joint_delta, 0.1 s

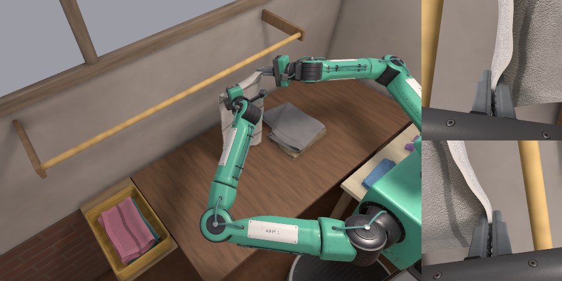R joints 99 22 -80 94 41 -59 -21, 749 36 502, 87 38 -32, 35 1 94, 3. L joints 83 48 -62 106 47 -56 -40, 743 198 479, 89 -31 -33, -35 -2 -94, 3. Torso joints 616. Base. Camera 25 755 1258, 55 -35 -76, -58 -82 -4

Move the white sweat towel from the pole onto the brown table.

R491509498539488478521497 L487514501534495488520497 B500500500
